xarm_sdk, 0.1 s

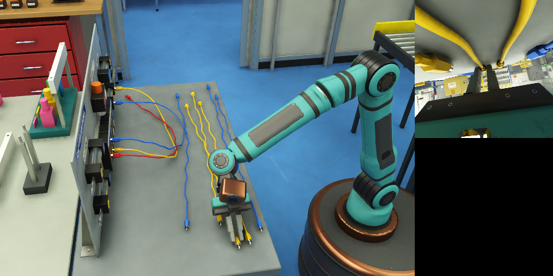R 618 505 867, -25 78 -57, -95 -31 0, 14. Camera 617 1256 1803, 9 -79 -61, -99 -11 0
arm.set_servo_cartesian([617.6, 505.0, 866.9, 179.7, 55.3, -72.3])
arm.set_gripper_position(107)

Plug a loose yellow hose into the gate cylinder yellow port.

arm.set_servo_cartesian([617.5, 504.8, 883.2, 179.6, 55.2, -73.4])
arm.set_gripper_position(0)
